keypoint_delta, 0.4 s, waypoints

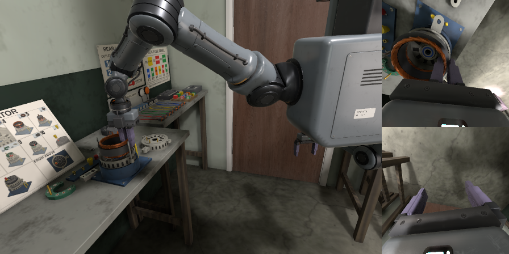R 617 643 1065, 0 100 0, -100 0 -6, 94. L -249 329 683, 1 100 0, 99 -1 -11, 16. Base. Camera 1288, -3 38 92, 100 7 0

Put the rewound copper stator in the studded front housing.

R499500500 L501514499480500503511499500
